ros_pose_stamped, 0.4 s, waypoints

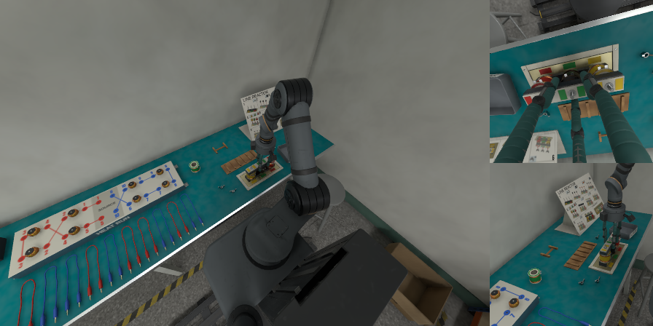R 403 -280 90, 1 0 -100, -50 87 -1, 53. Camera 1 125 828, 50 -35 -79, -58 -82 0
pose: {position: {x: 0.4032, y: -0.2798, z: 0.0905}, orientation: {x: -0.257, y: 0.966, z: -0.002, w: 0.004}}
gripper: {position: 0.0526}

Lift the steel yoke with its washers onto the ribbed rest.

pose: {position: {x: 0.4033, y: -0.2798, z: 0.0925}, orientation: {x: -0.257, y: 0.966, z: -0.002, w: 0.004}}
gripper: {position: 0.0430}
